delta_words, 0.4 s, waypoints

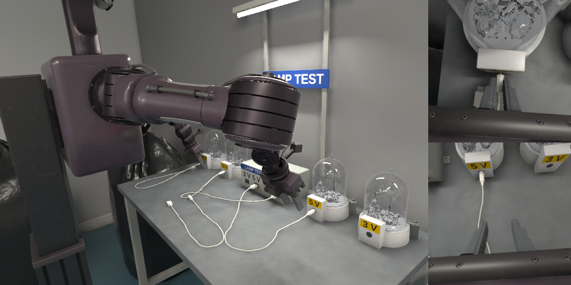R 198 396 734, 40 88 27, 57 0 -82, 37. L -109 486 1417, 32 91 28, 56 6 -83, 11. Base. Camera 1329, -2 26 96, 100 7 0

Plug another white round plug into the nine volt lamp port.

R right 1 down 1 away 1 tipaway 0 L right 13 up 3 away 9 tipnear 1 tipright 3 close 11
